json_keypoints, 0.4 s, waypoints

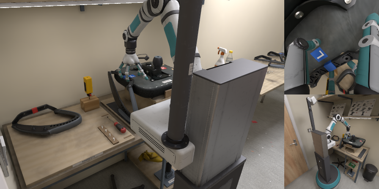R 618 -95 263, 0 -3 -100, -1 100 -3, 100, tips 0 -58 147, 112 -36 130, 34 47 147, -34 47 147, -113 -37 129. Base. Camera -438 608 791, 71 -53 -46, -59 -81 2
{"arm": {"points": [618.3, -91.2, 382.7, 618.9, -154.9, 264.6, 618.0, -34.6, 261.0], "thumb": [0.0, -58.4, 146.7], "index": [111.6, -36.3, 130.4], "middle": [34.0, 46.8, 146.5], "ring": [-34.2, 47.3, 146.7], "little": [-112.7, -36.8, 129.3]}, "base": [0.0, 0.0, 0.000]}

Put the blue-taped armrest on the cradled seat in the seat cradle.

{"arm": {"points": [620.1, -95.2, 382.2, 620.7, -158.2, 264.0, 619.7, -39.2, 260.5], "index": [113.1, -36.8, 129.6], "middle": [34.0, 44.8, 147.5], "ring": [-34.2, 46.5, 146.7], "little": [-112.6, -36.9, 129.4]}, "base": [0.0, -0.1, 0.000]}
